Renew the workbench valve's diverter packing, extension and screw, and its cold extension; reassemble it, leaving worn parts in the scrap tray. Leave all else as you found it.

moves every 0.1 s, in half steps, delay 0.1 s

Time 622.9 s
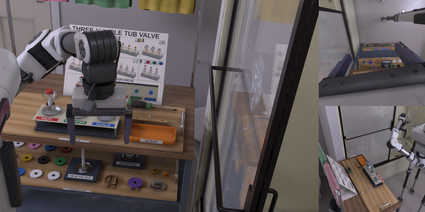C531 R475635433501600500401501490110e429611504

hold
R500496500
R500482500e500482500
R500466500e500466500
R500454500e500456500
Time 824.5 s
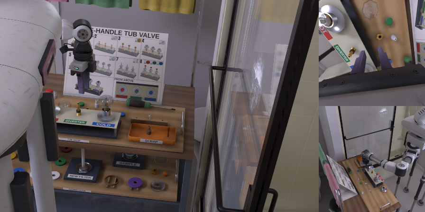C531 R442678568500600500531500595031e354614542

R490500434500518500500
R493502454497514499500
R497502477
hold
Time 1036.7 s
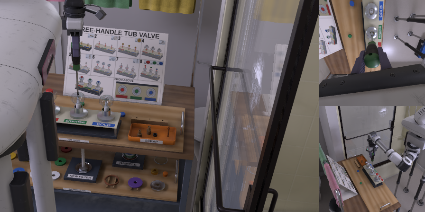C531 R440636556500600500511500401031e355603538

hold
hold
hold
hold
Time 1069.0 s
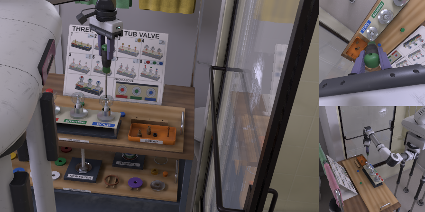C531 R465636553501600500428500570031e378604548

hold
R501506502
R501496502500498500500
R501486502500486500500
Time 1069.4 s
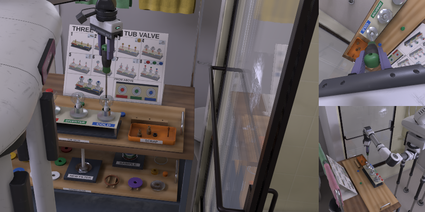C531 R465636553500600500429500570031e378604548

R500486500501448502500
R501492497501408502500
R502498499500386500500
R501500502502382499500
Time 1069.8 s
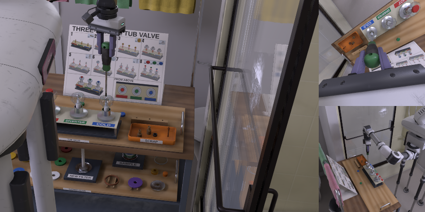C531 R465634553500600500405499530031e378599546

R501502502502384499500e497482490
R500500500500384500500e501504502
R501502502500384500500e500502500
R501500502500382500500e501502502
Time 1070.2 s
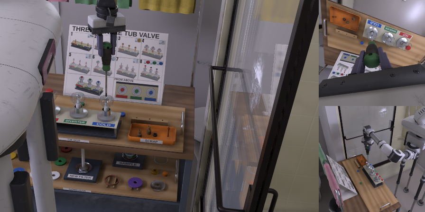C531 R465634553500600500422500437031e377594543

R501500502500382500500e499498498
R501500502500384500500e500500500
R498500501503384501500e500502500
R498500501503382501500e499498498
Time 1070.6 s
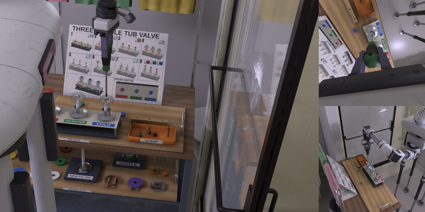C531 R465634553500600500487500401031e377594543

R498502501500382500500e498502501
R498500501500384500500e499504503
R498500501500384500500e499504503
R500500500501382502500e501504502
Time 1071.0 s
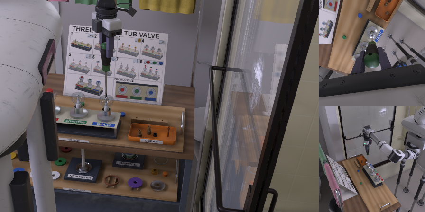C531 R465634554500600500575500434031e377595544

R500500500501382502500e499496498
R500502500503384501500e498502501
R497500499502384499500e496498497
R497500499500382500500e497502499
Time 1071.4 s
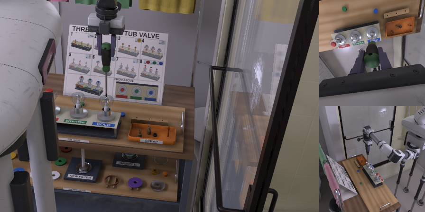C531 R465635554500600501600500504031e377595544

R499500498500382500500e500500500
R501502497500390500500e501502502
R499502498500432500500
R500502500500476500500
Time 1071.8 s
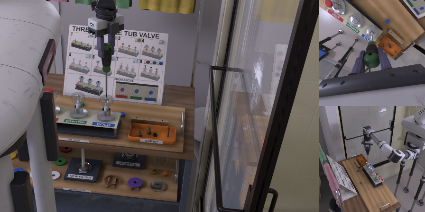C531 R465635553500600500566500576031e376595544

R500504500
R500508500500504500500
R500510500500516500500
R501508502500534500500
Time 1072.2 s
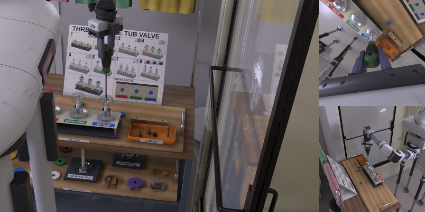C531 R465636553500600500566500575031e376596544

R501508502500566500500
R500508504500598500500
R499508503500614500500
R501508502500616500500
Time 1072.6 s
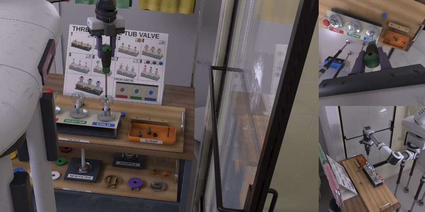C531 R465636553500600500595500531031e377600546

R501508502500616500500e503512505
R502508504500616500500e501506502
R501508502500616500500e500500500
R501508502500616500500e501504502
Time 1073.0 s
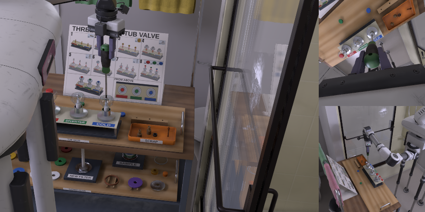C531 R465636553500600500586500449031e378604548

R501508502500616500500e498502501
R503508501500616500500e501506502
R503508501500616500500e500500500
R501508502500616500500e501504502
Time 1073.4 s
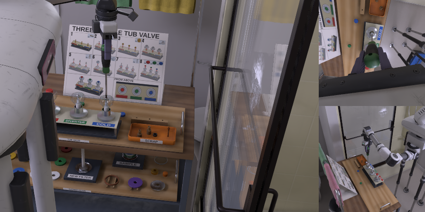C531 R465636553500600500508500400031e379604548

R500508500500616500500e497500499
R500508500500618500500e499506503
R500508500500618500500e497500499
R500508500498616501500e501504502
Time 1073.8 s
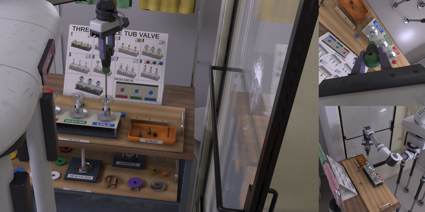C531 R465636553500600500430500429031e378604548

R500508500500616500500e497500499
R500508500500616500500e499506503
R498508501500616500500e497500499
R498508501498616501500e498504501
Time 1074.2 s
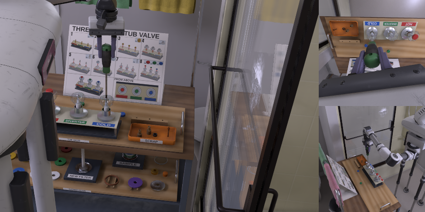C531 R465636553500600500400500495031e378604548

R498508501498616501500e497500499
R498508501500610500500e498504501
R498508501500570500500e499508503
hold
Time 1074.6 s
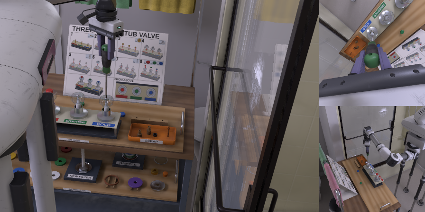C531 R465636553501600500426500568031e378604548

R501508502
hold
R501506502
R501496502500498500500
R500486500500486500500
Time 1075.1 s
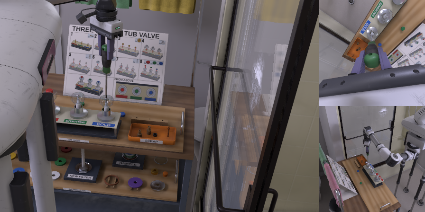C531 R465636553500600500429500571031e378604548

R500486500501448502500
R502492499501406502500
R502498499502386499500
R501500502502384499500
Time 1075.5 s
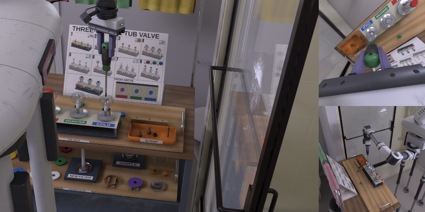C531 R465634553499600500408499539031e378599546

R501502502500384500500e497482490
R500500500500384500500e501502502
R501502502500384500500e500500500
R501500502500382500500e501502502
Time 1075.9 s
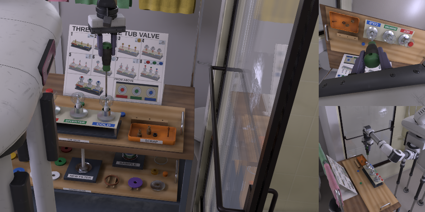C531 R465634553500600500410500455031e377595544

R500500500502382499500e499498498
R500500500502384499500e500500500
R499500503500384500500e501502502
R499500503500382500500e500498500
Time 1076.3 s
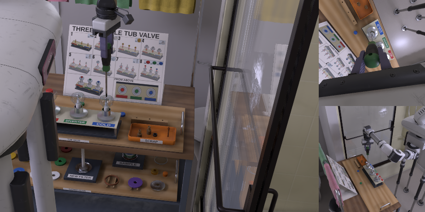C531 R465634553500600500477501403031e377594543

R498502501501382502500e500502500
R498500501501384502500e501504502
R500500500500384500500e499504503
R500500500502382499500e499504503
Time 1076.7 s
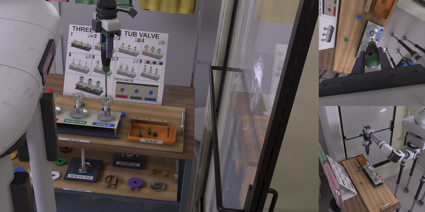C531 R465635554500600500559500419031e377595544

R497502499503382501500e496498497
R497502499500384500500e498504501
R499500498500384500500e499498498
R499500498500382500500e500500500
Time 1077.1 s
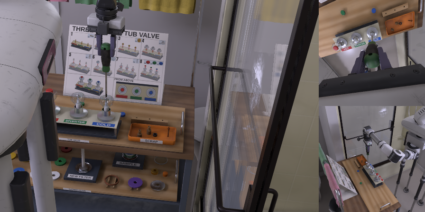C531 R465635554500600501600500494031e376595544

R499500498501382502500e500500500
R500500500500390500500e500500500
R500502500500432500500
R500502500500476500500
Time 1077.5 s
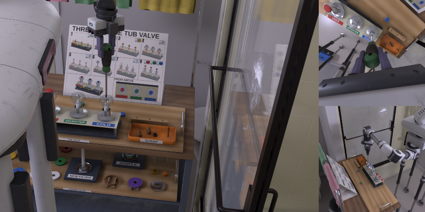C531 R465635553500600500570500571031e376595544

R500506500
R500508500500504500500
R498508501500516500500
R501508502500532500500
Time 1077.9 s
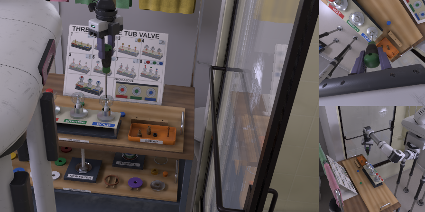C531 R465636553500600500563500578031e376595544

R501508502500562500500
R501508502500590500500
R499508503500604500500
R499508503500606500500
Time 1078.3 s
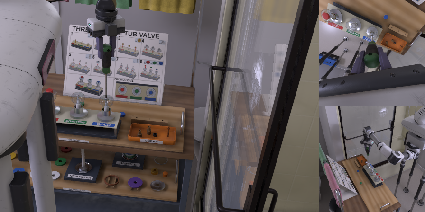C531 R465636553500600500590500544031e377599546

R501508502500606500500e505524511
R501508502500606500500e501504502
R501508502500606500500e501504502
R501508502500606500500e500500500
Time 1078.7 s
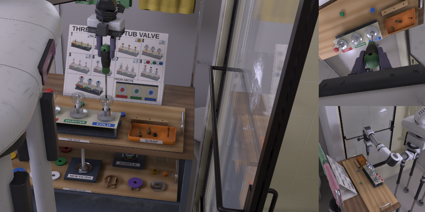C531 R465636553500600500595500469031e378603548

R501508502500608500500e502508504
R501508502500606500500e500500500
R503508501500606500500e501504502
R501508502500600500500e498494496
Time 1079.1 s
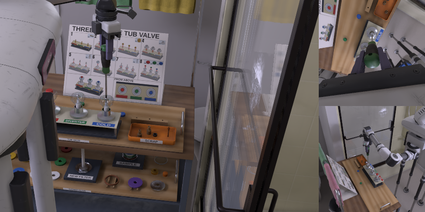C531 R465636553500600500545500411031e378604548

R501508502500564500500e497488495
R501508502500524500500e498492496
hold
hold
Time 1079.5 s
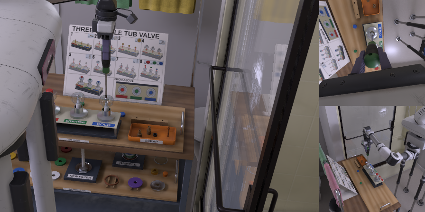C531 R465636553500600500500500400031e378602547

R501508502500520500500
R501508502500538500500
R501508502500544500500
R499508503500546500500
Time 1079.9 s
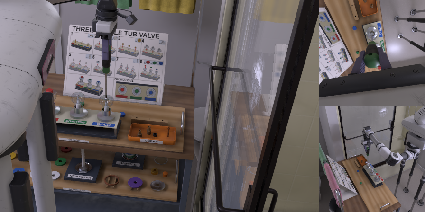C531 R465636553500600500486500401031e379603548

R498508501500546500500e495498498
R500508500500546500500e493488495
R500508500500546500500e497498499
R501508502500546500500
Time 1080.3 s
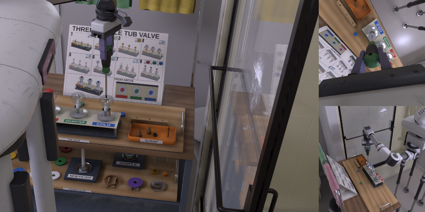C531 R465636553500600500451500413031e378603548

R501508502500546500500e501508502
R501508502500548500500e497490495
R501508502500548500500e496492495
R501508502500544500500
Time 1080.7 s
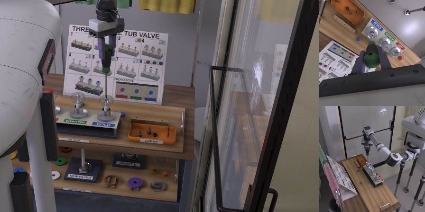C531 R465636553500600500428500431031e378603548

R501508502500534500500
R501500502500494500500
hold
hold
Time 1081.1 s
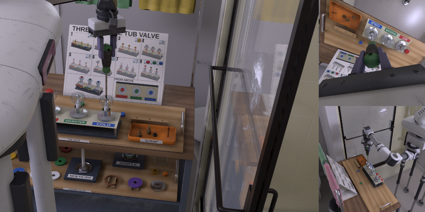C531 R465636553500600499417500444031e379603548

hold
hold
R500504500500506500500
R500506500500512500500
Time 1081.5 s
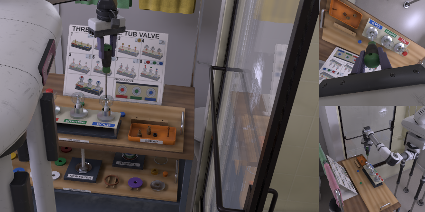C531 R465636553500600499419500441031e378603548

R500506500500514500500
R500506500500514500500
R500506500500514500500
R501506502500516500500
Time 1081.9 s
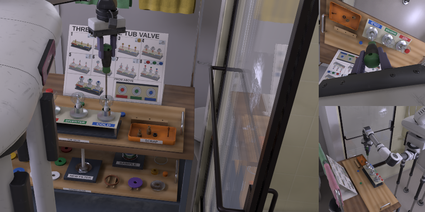C531 R465636553500600499414500449031e379604548

R501506502500516500500
R501506502500514500500
R500506500502512499500
R500506500502508499500
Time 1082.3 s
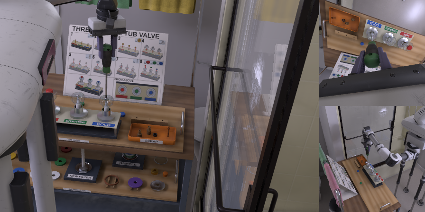C531 R465636553500600499409500459031e379605548

R501506502500506500500
R501500502500500500500
hold
hold
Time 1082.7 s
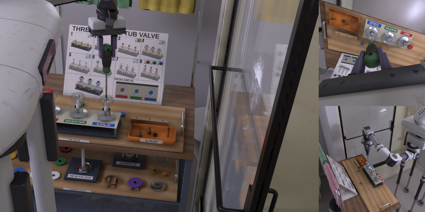C531 R466636553500600499409499459031e379605548

hold
R500500500
R500488500500502500507
R500466500
R513456509501492497500
R536472527500478491500
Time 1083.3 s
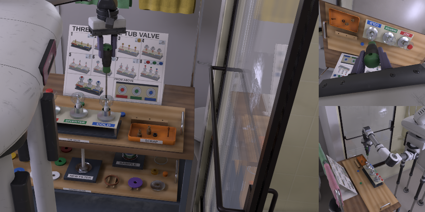C531 R466634554500600499409499459031e379604548

R558510550497464486500
R574534564496456482500
R580542568495452480500
R582544567494450478500
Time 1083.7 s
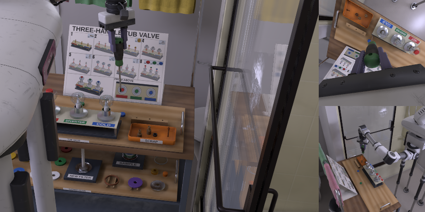C531 R477634563509600498421506439031e386604549

R583544569491450478500
R582544571489450478500
R581546569486452480500
R580546568486452480500
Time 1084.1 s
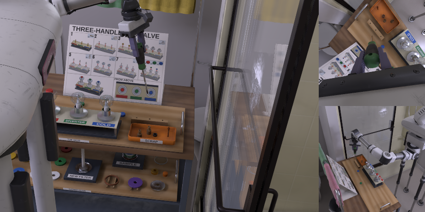C531 R494643577525597497450510414031e396611552

R576554563484456481500
R566570557485462483500
R551584544489470487500
R532592529494480492500
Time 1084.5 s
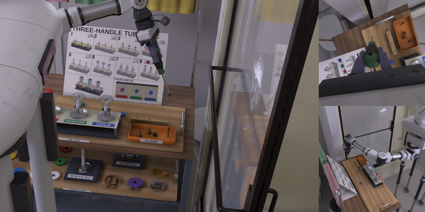C531 R511655590538592496480503402031e408620554

R519582515496490495500
R507562505
R501536502
R499516498
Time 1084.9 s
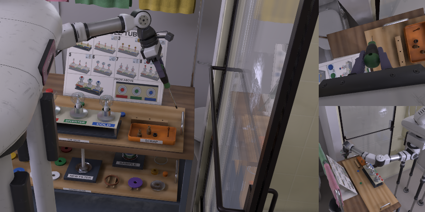C531 R515673594542591496489500401031e411630554

hold
R500500500500498500500
hold
hold
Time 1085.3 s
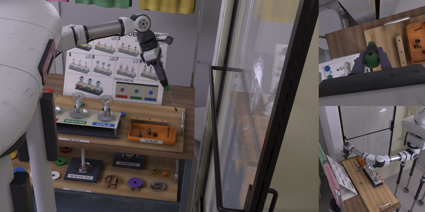C531 R515674594542591496490500401031e410630554

hold
Re497478499
Re496454495
Re499448494
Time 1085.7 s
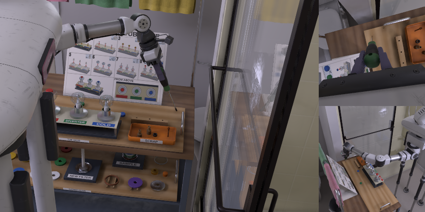C531 R515674594542591496490500400031e410628554

Re501454493
Re504464494
hold
hold
